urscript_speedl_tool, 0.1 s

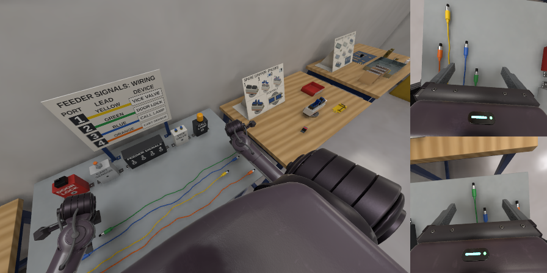R 198 639 458, 35 91 24, 55 0 -83, 110. L -438 642 58, -35 91 -23, -55 0 83, 110. Base. Head -34 51. Camera 730, 0 78 63, 100 0 0

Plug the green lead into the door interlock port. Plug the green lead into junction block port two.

speedl(in_tool([0.005, -0.010, 0.013, 0.00, 0.00, 0.00]), a=5) # right
rq_move(0) # right
speedl(in_tool([-0.010, 0.010, -0.003, 0.00, 0.00, 0.00]), a=5) # left
rq_move(0) # left
set_base([0.000, 0.000, 0.00])
set_head([0.00, 0.00])
